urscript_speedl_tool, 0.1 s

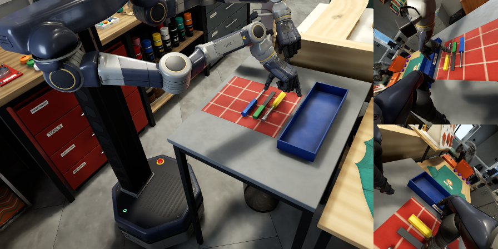R 263 621 794, 0 100 0, 87 0 -50, 72, tips 15 -12 123, 15 106 124, 6 44 76, -10 40 69, -21 39 64. L 313 596 966, 14 99 0, -5 0 100, 70, tips 15 12 123, 15 -101 125, 6 -43 75, -10 -40 66, -21 -39 60. Base. Camera 691, -9 68 73, 99 13 0

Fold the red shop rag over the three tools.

speedl(in_tool([-0.009, -0.004, 0.000, 0.00, 0.00, 0.00]), a=5) # right
rq_move(83) # right
set_thumb([0.010, 0.097, 0.012]) # right
set_index([0.001, -0.040, 0.009]) # right
set_middle([0.000, 0.000, 0.000]) # right
set_ring([0.000, 0.000, 0.000]) # right
set_little([0.000, 0.003, -0.036]) # right
speedl(in_tool([0.000, 0.000, 0.000, 0.00, 0.00, 0.00]), a=5) # left
rq_move(82) # left
set_thumb([-0.001, -0.034, 0.012]) # left
set_index([-0.004, 0.071, 0.015]) # left
set_middle([0.000, 0.000, 0.000]) # left
set_ring([0.000, 0.000, 0.000]) # left
set_little([0.000, 0.000, 0.000]) # left
set_base([0.000, 0.000, 0.00])
